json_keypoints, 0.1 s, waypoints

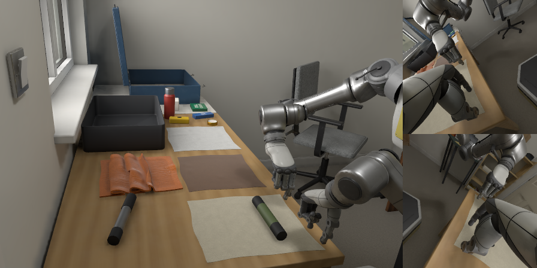R 509 -92 36, 0 0 -100, 6 100 0, 27, tips 13 19 134, 16 79 136, 6 47 80, -11 43 71. L 513 106 37, 0 0 -100, -5 100 0, 27, tips 14 -20 134, 16 -78 135, 7 -47 80, -11 -44 72. Base. Camera 990 695 551, -24 -90 -36, -97 24 5
{"right": {"points": [509.6, -91.5, 155.8, 507.7, -115.5, 35.9, 510.5, -68.3, 35.7], "thumb": [13.4, 19.4, 134.1], "index": [16.2, 78.7, 135.5], "middle": [6.3, 47.0, 79.9], "ring": [-11.0, 43.1, 71.0]}, "left": {"points": [513.0, 105.2, 156.6, 511.7, 128.9, 36.6, 513.9, 82.4, 36.5], "thumb": [13.5, -19.8, 133.7], "index": [16.4, -78.1, 135.5], "middle": [6.6, -46.9, 80.4], "ring": [-11.0, -43.9, 71.6]}, "base": [0.0, 0.0, 0.000]}

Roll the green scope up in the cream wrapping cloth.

{"right": {"points": [509.6, -90.5, 147.9, 508.0, -111.5, 28.0, 510.4, -70.1, 27.9], "thumb": [14.4, 24.4, 134.1], "index": [16.2, 75.9, 135.5], "middle": [6.3, 47.2, 80.0], "ring": [-11.0, 43.2, 70.9]}, "left": {"points": [513.2, 104.3, 147.7, 512.0, 125.8, 27.8, 513.2, 83.6, 27.7], "thumb": [14.6, -23.8, 133.7], "index": [16.2, -77.1, 135.4], "middle": [6.6, -46.9, 81.1], "ring": [-11.0, -44.0, 71.7]}, "base": [-0.1, -0.3, 0.000]}
